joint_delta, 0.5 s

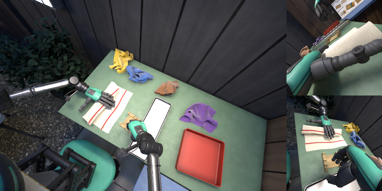R joints 57 87 -74 112 110 -41 -33, 396 -291 880, -13 12 -98, 70 71 -1, 42, tips 15 18 125, 21 75 126, 4 75 125, -13 76 121, -28 77 109. L joints 45 19 -60 55 111 -53 -91, 495 -10 732, 2 -37 -93, -4 93 -37, 96, tips 122 -3 33, 27 -143 97, 4 -154 102, -17 -145 97, -40 -123 84. Torso joints 285. Base. Camera 308 -365 1560, 41 15 -90, 45 -89 5

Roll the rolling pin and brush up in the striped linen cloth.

R500500500500500500500499t500500500i500500500m500500500r500499500l500500500 L513527482535472502552500t500500500i500500500m500500500r500500500l500501501 B500500500
